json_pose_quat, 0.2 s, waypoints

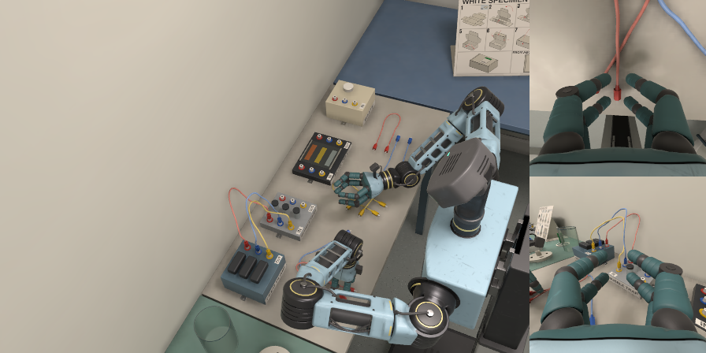R 453 -186 153, 76 65 0, 65 -76 0, 25, tips 18 -21 131, 19 21 131, -19 21 131, -19 -21 131. L 348 48 38, 6 1 -100, 6 -100 0, 18, tips 19 18 131, 19 -16 131, -19 -18 130, -19 17 130. Base. Camera -11 815 1615, 38 -51 -77, -88 -45 -13
{"right": {"position": [0.453, -0.186, 0.153], "rotation": [0.244, -0.665, -0.242, -0.663], "gripper": 0.025, "thumb": [0.018, -0.021, 0.131], "index": [0.019, 0.021, 0.131], "middle": [-0.019, 0.021, 0.131], "ring": [-0.019, -0.021, 0.131]}, "left": {"position": [0.348, 0.048, 0.038], "rotation": [0.002, -0.999, -0.031, -0.032], "gripper": 0.018, "thumb": [0.019, 0.018, 0.131], "index": [0.019, -0.016, 0.131], "middle": [-0.019, -0.018, 0.130], "ring": [-0.019, 0.017, 0.130]}, "base": [0.000, 0.000, 0.000]}

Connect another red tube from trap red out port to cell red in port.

{"left": {"position": [0.347, 0.049, 0.018], "rotation": [0.000, -0.999, -0.026, -0.037], "gripper": 0.017, "thumb": [0.019, 0.017, 0.131], "index": [0.019, -0.017, 0.131], "middle": [-0.019, -0.017, 0.130], "ring": [-0.019, 0.017, 0.131]}}
